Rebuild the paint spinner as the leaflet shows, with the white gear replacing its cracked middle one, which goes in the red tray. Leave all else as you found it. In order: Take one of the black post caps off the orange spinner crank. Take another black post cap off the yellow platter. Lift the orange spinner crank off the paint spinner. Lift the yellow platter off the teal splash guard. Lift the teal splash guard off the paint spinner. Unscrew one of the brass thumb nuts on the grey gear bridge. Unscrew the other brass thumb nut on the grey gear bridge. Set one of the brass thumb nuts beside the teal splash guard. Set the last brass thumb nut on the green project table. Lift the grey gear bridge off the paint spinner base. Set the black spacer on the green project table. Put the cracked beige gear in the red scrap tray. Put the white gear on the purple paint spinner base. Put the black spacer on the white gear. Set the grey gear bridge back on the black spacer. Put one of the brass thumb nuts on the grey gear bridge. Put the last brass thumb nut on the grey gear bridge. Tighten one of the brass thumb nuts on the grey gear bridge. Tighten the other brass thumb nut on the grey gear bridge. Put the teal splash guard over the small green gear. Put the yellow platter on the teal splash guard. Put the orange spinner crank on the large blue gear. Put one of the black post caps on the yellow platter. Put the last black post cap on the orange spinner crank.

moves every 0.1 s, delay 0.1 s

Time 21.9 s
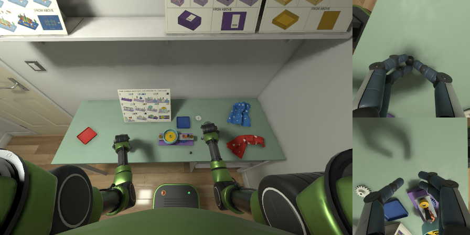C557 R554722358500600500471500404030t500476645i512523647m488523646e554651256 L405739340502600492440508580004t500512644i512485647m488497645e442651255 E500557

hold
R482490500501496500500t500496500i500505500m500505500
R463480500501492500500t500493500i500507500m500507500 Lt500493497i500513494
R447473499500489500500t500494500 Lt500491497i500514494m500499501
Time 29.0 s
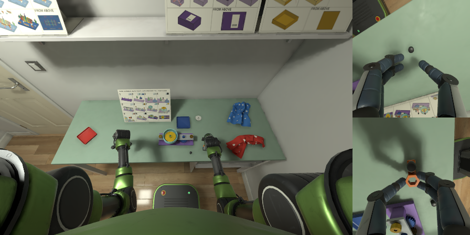C557 R556734341500600500483500401019t500481646i512518647m488518646e555651241 L405722340500600500413500550030t500525646i512477646m488477646e444652249 E500557

R499508499499501495500
R499515499498501491500
R498517500498500491500
R499514500499500494500 L500499499
hold
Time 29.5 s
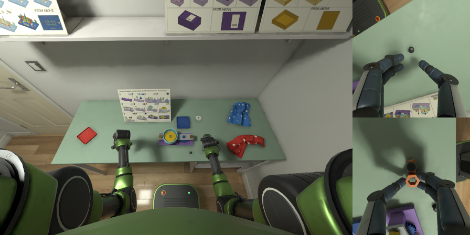C557 R556738341507600498483500401019t500481646i512518647m488518646e555652244 L405722340500600500413500550030t500525646i512477646m488477646e444652249 E500557

R500504499
hold
hold
hold
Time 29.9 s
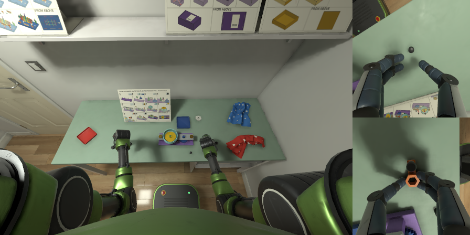C557 R556740341509600498483500401019t500481646i512518647m488517646e555652245 L405722340500600500413500550030t500525646i512477646m488477646e444652249 E500557

hold
Rt500504499i500496499m500498499 Lt500506500i500494501m500493501
Rt500499500i500499500m500499500
Rt500498500i500501500m500502500 Li500494500
Rt500497500i500503500m500503500
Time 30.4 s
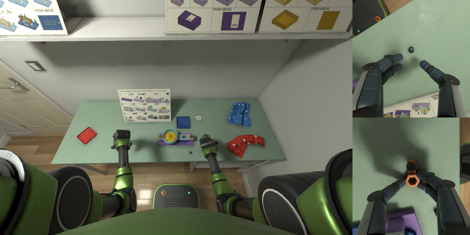C557 R556740341509600498483500401020t500481646i512519648m488518646e555652245 L405722340500600500413500550038t500528646i512473647m488473647e444652249 E500557

Rt500496500i500504500m500504500
Rt500492500i500509499m500509500
Rt500487500i500510499m500514501
Rt500487500m500515501
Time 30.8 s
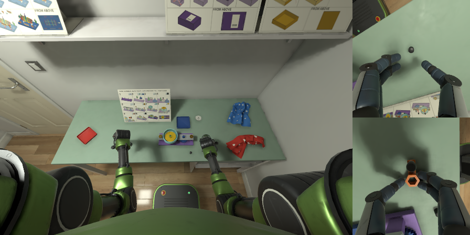C557 R556740341509600498483500401028t500477645i512523647m488521646e555652245 L405722340500600500413500550043t500530646i512470647m488471647e444652249 E500557

Rt500490500i500504500m500513501
Rt500498500i500501500m500510501
R501495498504500500500t500503500 L511498501
R501484497510499499500 L531496506
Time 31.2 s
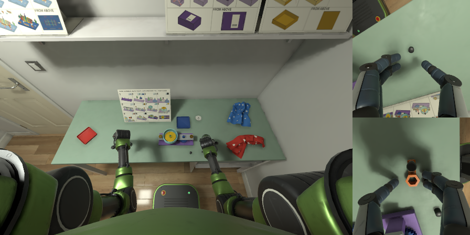C557 R556740341509600498483500401050t500465645i512530647m488533646e555652245 L405722340500600500413500550043t500530646i512470647m488471647e444652249 E500557

R501473497517499499500 L549493510
R500466497521499500500m500495500 L560491512
R500464497521500504500m500493500 L564491512
R501463497518502509500m500493500 L565491513
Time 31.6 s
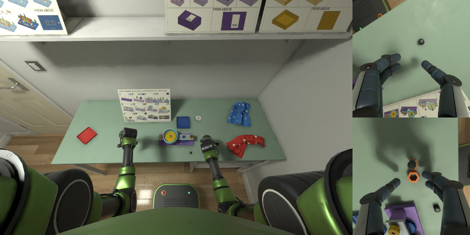C557 R556733341510599512484514402048t500468646i512530647m488537647e556651236 L417721343499600500413499550043t500531646i512470647m488471647e444652249 E500557

R501469498514509512500 L561492513
R501480498508520513500 L553493511
R500490499504529512500 L545494509
R500496500502537512500 L541495508
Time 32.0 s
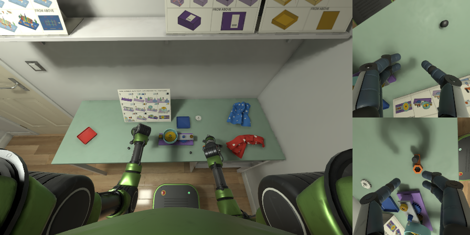C557 R556723341501596528473527408045t500468646i512530647m488531647e556649227 L437718347499600500413499550043t500531646i512470647m488471647e445652253 E500557

R500498500501547514500 L547494510
R501498500501556516500 L555493511
R501498500501563518500 L561492513
R500498501501566519500 L564493513
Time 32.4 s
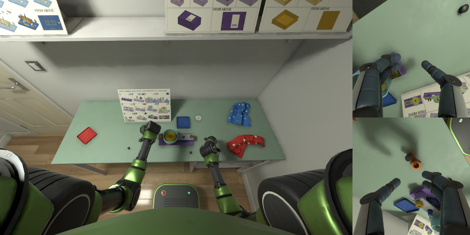C557 R556723340500596529431521431045t500468646i512530647m488531647e558650230 L451716350499600500413499550043t500531646i512470647m488471647e447651258 E500557

R500499500501568520500 L565495514
R500499500500568520500 L566497513
R499499499499568521500 L564500513
R499499499499564520500 L560502512
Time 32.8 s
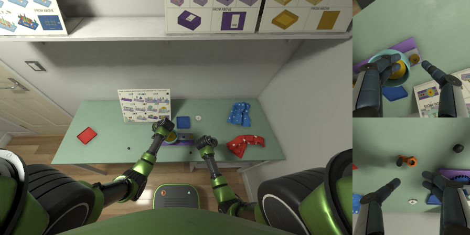C557 R556723341500595531400502496045t500468646i512530647m488531647e556651240 L472715355499600500413499550043t500531646i512470647m488471647e453649267 E500557

R499499499499547515500 L543502508
hold
hold
R499499498
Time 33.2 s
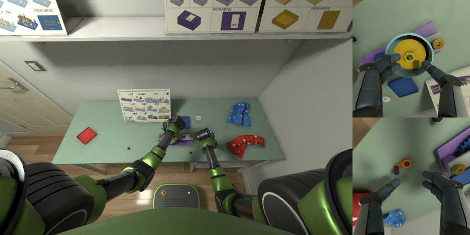C557 R556722340501595530415485550045t500468646i512530647m488531647e554652248 L487716358499600500413499550043t500531646i512470647m488471647e460646275 E500557

hold
hold
hold
hold
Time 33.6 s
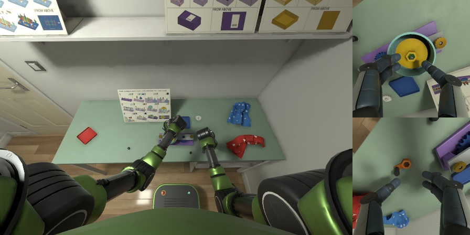C557 R556722341500596530416484552045t500468646i512530647m488531647e554652249 L488716358500600500413500550043t500531646i512470647m488471647e460646276 E500557

hold
L499500500
hold
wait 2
L499509499
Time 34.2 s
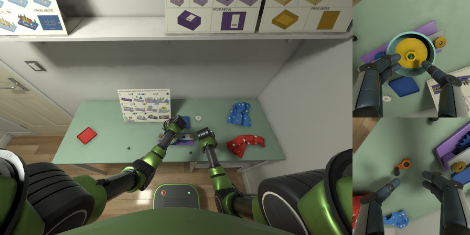C557 R556722340500596530416484552045t500468646i512530647m488531647e554652249 L488716358500600500413500550043t500531646i512470647m488471647e460646276 E500557

L498519499
L498523499
L498520499
L499513499
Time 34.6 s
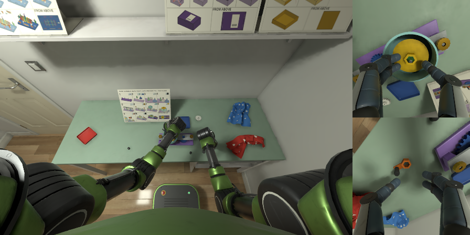C557 R556722340500596530416484552045t500468646i512530647m488531647e554652249 L487721358500600500413500550043t500531646i512470647m488471647e460646276 E500557

hold
hold
hold
hold
Lt500494500i500505500m500506500
